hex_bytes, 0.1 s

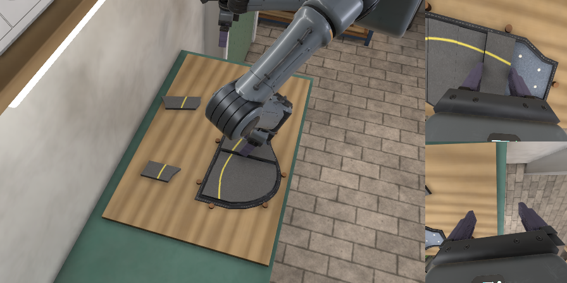R 70 976 1306, -5 100 -1, 13 2 99, 94. L 140 1059 848, -33 94 10, 29 0 96, 57. Base. Camera 1111, 2 78 63, 100 -3 0

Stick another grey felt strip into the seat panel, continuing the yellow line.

8008008008008008000007FC7F2815800800800801800800800
